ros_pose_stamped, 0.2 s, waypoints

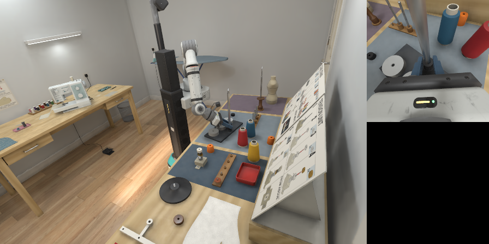R -109 -557 852, 63 -49 -60, -62 -79 0, 25. Base. Camera -890 -1277 1493, 47 74 -48, 79 -59 -15
pose: {position: {x: -0.1091, y: -0.5565, z: 0.8518}, orientation: {x: 0.845, y: -0.292, z: 0.424, w: 0.144}}
gripper: {position: 0.0252}
base: {forward: 0.0000, left: 0.0000, turn_left: 0.000}

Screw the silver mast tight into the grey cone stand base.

pose: {position: {x: -0.1098, y: -0.5551, z: 0.8516}, orientation: {x: 0.825, y: -0.345, z: 0.415, w: 0.168}}
gripper: {position: 0.0000}
base: {forward: -0.0002, left: 0.0000, turn_left: 0.000}
